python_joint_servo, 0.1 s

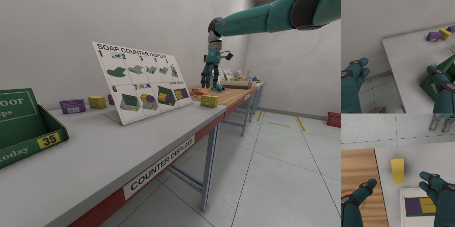R joints 81 85 -50 60 -90 98 75, 523 -567 116, 0 0 -100, -18 98 0, 88, tips 0 -53 145, 12 52 147, -12 52 147. L joints 48 77 -4 124 -118 76 -51, 555 302 200, 75 -15 -64, -19 -98 1, 120, tips 0 69 145, 12 -68 147, -12 -68 146. Torso joints 431. Base. Head -37 19. Camera 177 -56 159, 75 -57 -32, -60 -80 0
right.servo_j([1.410, 1.477, -0.870, 1.048, -1.567, 1.708, 1.312])
right.gripper.move(0.088)
right.move_thumb(0.000, -0.053, 0.145)
right.move_index(0.012, 0.052, 0.147)
right.move_middle(-0.012, 0.052, 0.147)
left.servo_j([0.841, 1.337, -0.070, 2.164, -2.057, 1.320, -0.895])
left.gripper.move(0.120)
left.move_thumb(0.000, 0.069, 0.145)
left.move_index(0.012, -0.068, 0.147)
left.move_middle(-0.012, -0.068, 0.146)
torso.move(0.431)
base.move(0.000, 0.000, 0.000)
head.move(-0.648, 0.328)

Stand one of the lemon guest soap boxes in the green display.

right.servo_j([1.396, 1.476, -0.871, 1.053, -1.566, 1.694, 1.312])
right.gripper.move(0.087)
right.move_thumb(0.000, -0.051, 0.145)
right.move_index(0.012, 0.050, 0.147)
right.move_middle(-0.012, 0.051, 0.147)
left.move_thumb(0.000, 0.070, 0.145)
left.move_index(0.012, -0.068, 0.146)
